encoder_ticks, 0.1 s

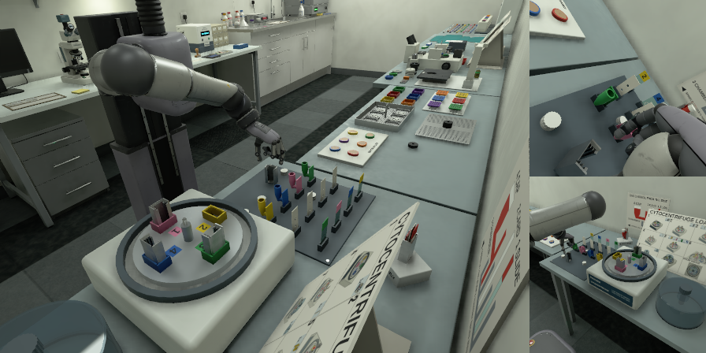R joints 104 28 62 128 -133 -68 102, 406 35 82, 0 0 -100, 97 22 0, 34, tips 13 7 104, 12 71 105, 6 37 62, -8 34 56. Torso joints 722. Base. Camera 854 -571 489, -52 67 -52, 81 59 -5
3236,2361,2756,3509,536,1271,3204,34,13,7,104,12,71,105,6,37,62,-8,34,56,722,0,0,2048

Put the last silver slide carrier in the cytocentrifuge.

3221,2342,2754,3499,523,1274,3216,34,12,7,104,12,71,105,6,36,62,-8,34,55,722,0,0,2048
